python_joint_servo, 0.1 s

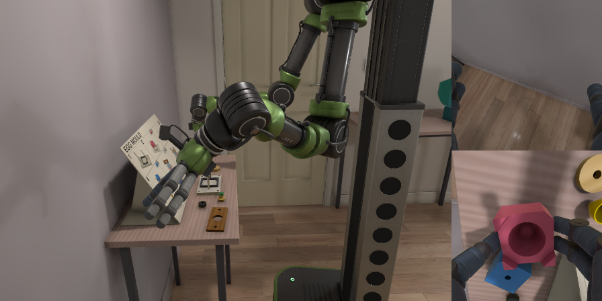R joints -4 16 74 -38 -78 -104, 592 -253 873, 0 1 -100, -37 93 1, 47, tips 0 -32 145, 12 32 146, -12 32 146. L joints 56 5 114 42 -92 50, 456 610 1085, 56 56 -61, 48 -82 -31, 126, tips 0 75 145, 12 -74 147, -12 -74 147. Torso joints 743. Camera 243 1057 1362, 16 -92 -35, -99 -16 -4
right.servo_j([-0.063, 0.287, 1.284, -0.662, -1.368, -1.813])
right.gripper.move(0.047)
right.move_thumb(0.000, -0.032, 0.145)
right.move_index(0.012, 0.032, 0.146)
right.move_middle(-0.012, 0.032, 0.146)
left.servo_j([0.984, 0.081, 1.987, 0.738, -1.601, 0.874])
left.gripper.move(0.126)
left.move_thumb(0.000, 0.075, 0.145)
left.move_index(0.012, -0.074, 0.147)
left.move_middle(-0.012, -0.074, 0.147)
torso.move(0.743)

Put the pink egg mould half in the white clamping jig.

right.servo_j([-0.163, 0.216, 1.534, -0.611, -1.423, -2.024])
right.gripper.move(0.033)
right.move_thumb(0.000, -0.017, 0.141)
right.move_index(0.012, 0.020, 0.144)
right.move_middle(-0.012, 0.020, 0.144)
